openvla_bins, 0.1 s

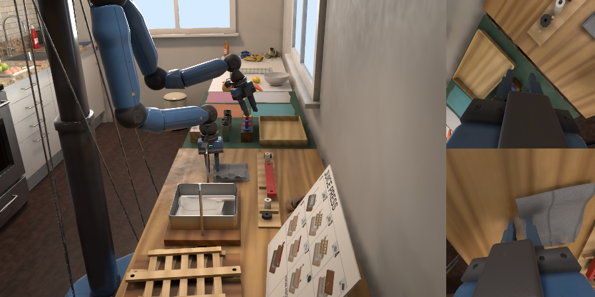R -40 77 1560, 8 91 40, 100 -8 -2, 24. L 119 -162 1726, 37 86 36, -82 48 -31, 34. Base. Camera 709, -3 -92 -40

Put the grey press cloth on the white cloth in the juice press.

128 128 128 128 128 128 66 128 128 128 128 128 128 91 128 128 128
